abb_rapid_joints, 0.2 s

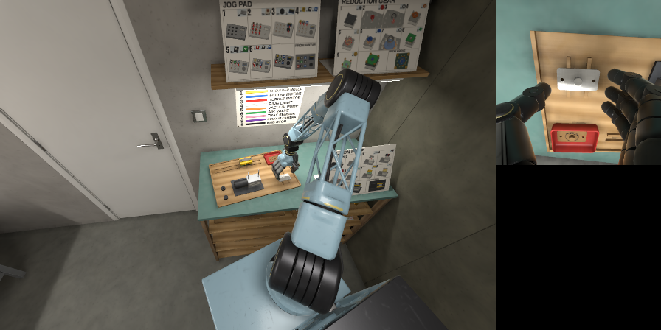R joints 50 60 20 98 -36 29 -88, 611 -385 954, 0 2 -100, 16 99 2, 87, tips 0 -56 176, 30 53 179, 0 54 178, -30 53 178. Torso joints 767. Camera 10 169 1916, 59 -29 -75, -44 -90 0
MoveAbsJ [50.3,60.4,20.1,97.8,-36.4,28.8,-87.7], vmax, fine, tool0;
g_MoveTo 86.6;
Set_thumb [0.0,-56.0,175.7];
Set_index [30.3,53.1,178.6];
Set_middle [0.0,53.9,178.2];
Set_ring [-30.3,53.1,178.3];
Set_torso [767.4];

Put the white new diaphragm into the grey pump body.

MoveAbsJ [50.1,60.7,20.0,97.6,-36.5,28.7,-87.6], vmax, fine, tool0;
g_MoveTo 87.5;
Set_thumb [0.0,-57.5,175.7];
Set_index [30.3,55.3,178.1];
Set_middle [0.0,55.3,178.2];
Set_ring [-30.3,55.3,178.3];
